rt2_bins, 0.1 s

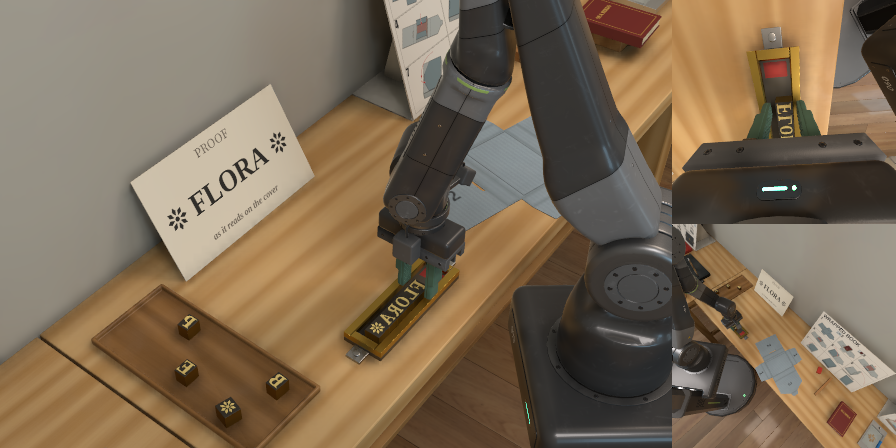R 298 -148 859, 0 0 -100, -78 62 0, 34. Camera 412 769 1830, 0 -73 -68, -100 1 -1

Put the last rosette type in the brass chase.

0 137 135 135 128 128 125 176
